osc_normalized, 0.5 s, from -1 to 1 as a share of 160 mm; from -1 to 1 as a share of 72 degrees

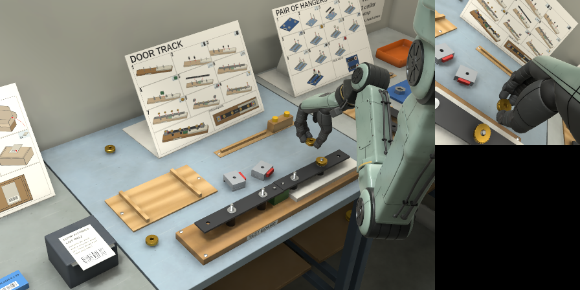R 572 -184 964, 2 -1 -100, 98 21 1, 19, tips 19 37 149, 31 76 150, 8 75 150, -13 51 68. Base. Camera -393 662 1812, 71 -41 -57, -48 -88 4

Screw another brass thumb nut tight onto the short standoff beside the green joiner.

[-0.329, 0.466, 0.106, 0.003, 0.000, 0.404, 0.92, 0.000, 0.000, 0.000, 0.000, 0.000, 0.000, 0.000, 0.000, 0.000, 0.000, 0.000, 0.000, 0.000, 0.000, 0.000]
